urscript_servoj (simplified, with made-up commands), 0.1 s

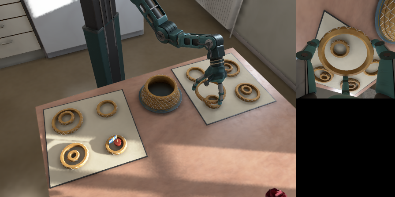R joints 15 46 67 -17 -77 -156, 639 -188 98, 0 0 -100, -75 66 0, 146, tips 0 -81 153, 70 40 153, -71 41 153. Torso joints 735. Base. Camera 709 -991 948, -29 56 -78, 89 46 0
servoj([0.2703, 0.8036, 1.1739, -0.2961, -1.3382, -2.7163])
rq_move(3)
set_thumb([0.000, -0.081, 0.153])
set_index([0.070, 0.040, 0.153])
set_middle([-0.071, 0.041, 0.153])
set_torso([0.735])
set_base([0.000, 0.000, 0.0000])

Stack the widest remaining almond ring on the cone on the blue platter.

servoj([0.3230, 0.6999, 1.4574, -0.2935, -1.5130, -2.7621])
rq_move(29)
set_thumb([-0.001, -0.072, 0.156])
set_index([0.058, 0.030, 0.156])
set_middle([-0.059, 0.029, 0.157])
set_base([0.000, 0.000, -0.0001])
